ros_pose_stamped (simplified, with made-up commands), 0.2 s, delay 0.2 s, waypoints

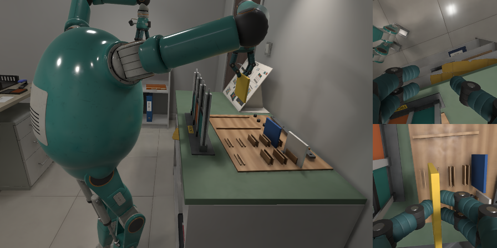R 463 -321 314, 9 -5 -100, 79 -61 10, 2, tips 0 -8 144, 12 11 146, -12 11 146. L 379 268 359, 0 1 -100, 89 45 0, 35, tips 0 27 145, 12 -26 147, -12 -26 147. Base. Camera -353 -835 482, 65 65 -40, 72 -69 6
right_pose: {position: {x: 0.4630, y: -0.3210, z: 0.3138}, orientation: {x: 0.896, y: 0.441, z: 0.028, w: 0.040}}
right_gripper: {position: 0.0020}
right_thumb: {thumb_x: 0.0000, thumb_y: -0.0083, thumb_z: 0.1442}
right_index: {index_x: 0.0115, index_y: 0.0109, index_z: 0.1462}
right_middle: {middle_x: -0.0115, middle_y: 0.0109, middle_z: 0.1462}
left_pose: {position: {x: 0.3789, y: 0.2679, z: 0.3588}, orientation: {x: -0.523, y: -0.853, z: -0.004, w: 0.003}}
left_gripper: {position: 0.0353}
left_thumb: {thumb_x: 0.0000, thumb_y: 0.0265, thumb_z: 0.1453}
left_index: {index_x: 0.0115, index_y: -0.0259, index_z: 0.1472}
left_middle: {middle_x: -0.0115, middle_y: -0.0259, middle_z: 0.1468}
base: {forward: 0.0000, left: 0.0000, turn_left: 0.000}

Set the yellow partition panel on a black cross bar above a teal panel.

right_pose: {position: {x: 0.3977, y: -0.2590, z: 0.3638}, orientation: {x: 0.887, y: 0.457, z: 0.028, w: 0.050}}
right_gripper: {position: 0.0000}
right_thumb: {thumb_x: 0.0000, thumb_y: 0.0204, thumb_z: 0.1255}
right_index: {index_x: 0.0115, index_y: -0.0147, index_z: 0.1321}
right_middle: {middle_x: -0.0115, middle_y: -0.0137, middle_z: 0.1328}
left_pose: {position: {x: 0.3790, y: 0.2675, z: 0.3591}, orientation: {x: -0.523, y: -0.852, z: -0.010, w: 0.007}}
left_gripper: {position: 0.0365}
left_thumb: {thumb_x: 0.0000, thumb_y: 0.0266, thumb_z: 0.1453}
left_index: {index_x: 0.0115, index_y: -0.0269, index_z: 0.1471}
left_middle: {middle_x: -0.0115, middle_y: -0.0260, middle_z: 0.1467}
base: {forward: 0.0001, left: 0.0001, turn_left: 0.000}
